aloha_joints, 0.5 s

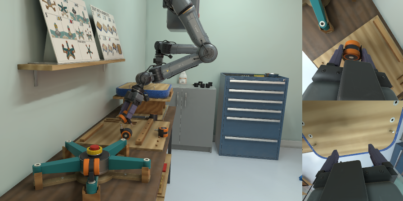R joints -43 16 -2 141 58 -102 -45, 170 -330 312, 0 0 -100, 0 -100 0, 94. L joints -37 -2 9 109 20 -45 18, 258 394 155, 37 36 -86, 70 -72 0, 57. Torso joints 660. Base. Camera -34 1600 474, 13 -97 -19, -99 -14 3
[-0.641, -0.043, 0.152, 1.897, 0.357, -0.782, 0.322, 0.61, -0.758, 0.280, -0.039, 2.462, 1.021, -1.777, -0.788, 1.00, 0.660, 0.000, 0.000, 0.000]

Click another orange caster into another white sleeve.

[-0.448, -0.096, 0.244, 1.541, 0.797, -0.178, 0.405, 0.50, -0.759, 0.280, -0.039, 2.463, 1.021, -1.776, -0.788, 1.00, 0.661, 0.000, 0.000, 0.000]
